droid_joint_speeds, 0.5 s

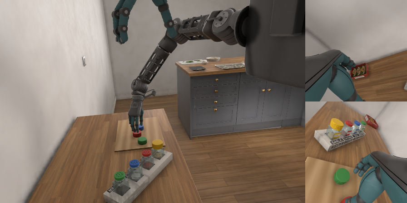R joints 32 93 -87 79 -11 40 62, 301 -598 82, -1 0 -100, 68 73 0, 62, tips 15 8 124, 24 85 125, 7 85 125, -10 40 66. L joints 111 14 -78 102 77 -101 85, 455 -59 573, 0 0 -100, -100 0 0, 96, tips 15 12 123, 21 -106 124, 4 -106 125, -13 -107 122. Torso joints 571. Base. Camera 639 349 591, -39 -85 -35, -90 43 -6

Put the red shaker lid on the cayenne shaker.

[-0.07, -0.16, -0.05, -0.36, 0.29, 0.08, -0.13, 0.36, 0.000, 0.000, 0.000, 0.000, 0.000, 0.000, 0.000, 0.000, 0.000, 0.000, 0.000, 0.000, 0.00, 0.00, 0.00, 0.00, 0.00, 0.00, 0.00, 0.00, 0.000, 0.000, 0.000, 0.000, 0.000, 0.000, 0.000, 0.000, 0.000, 0.000, 0.000, 0.000, 0.000, 0.000, 0.000, 0.000]
